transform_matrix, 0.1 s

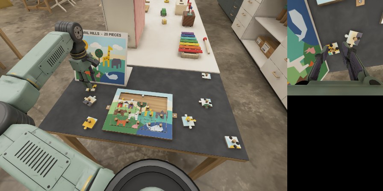R 682 348 69, 0 -1 -100, -98 20 0, 40. Base. Camera 233 12 531, 65 10 -75, 15 -99 0
matrix: -0.198 -0.980 -0.003 0.682 -0.980 0.198 -0.011 0.348 0.011 0.001 -1.000 0.069; gripper: 0.040
base: 0.000 0.000 0.000

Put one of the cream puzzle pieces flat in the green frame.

matrix: -0.139 -0.990 0.000 0.688 -0.990 0.139 -0.002 0.366 0.002 0.000 -1.000 0.064; gripper: 0.043
